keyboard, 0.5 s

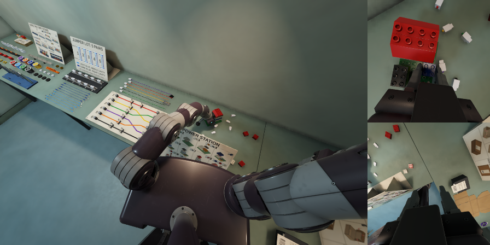R 470 520 90, 0 100 0, 75 0 -66, 54. L 221 896 525, 43 89 16, 35 0 -94, 35. Base. Head 12 60. Camera 925, 0 87 50, 100 0 0

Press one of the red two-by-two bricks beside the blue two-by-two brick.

R> d1 w6 q2 x7 L> r11 z3
